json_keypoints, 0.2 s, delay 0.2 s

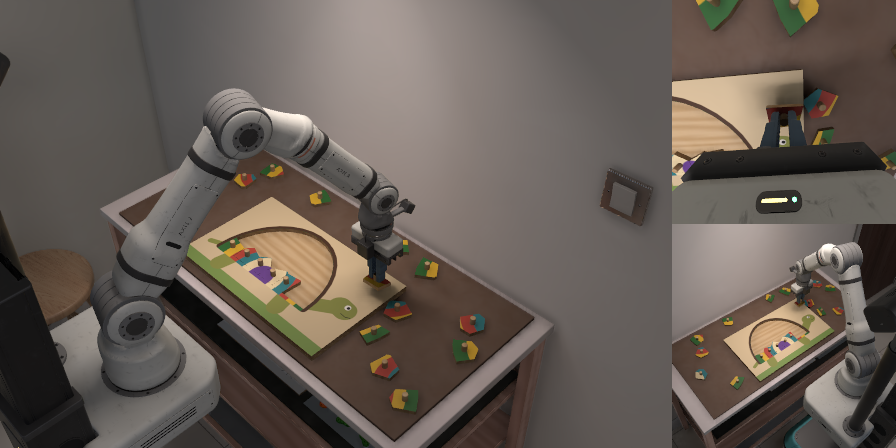R 567 -149 879, 0 -1 -100, -1 -100 1, 11. Base. Camera -346 -1012 2068, 52 57 -64, 72 -70 -3
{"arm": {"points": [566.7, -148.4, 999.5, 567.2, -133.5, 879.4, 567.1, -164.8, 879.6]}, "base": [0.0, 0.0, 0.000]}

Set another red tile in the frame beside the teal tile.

{"arm": {"points": [515.7, -93.8, 999.5, 510.4, -86.2, 879.5, 522.1, -102.8, 879.6]}, "base": [0.1, 0.0, 0.000]}
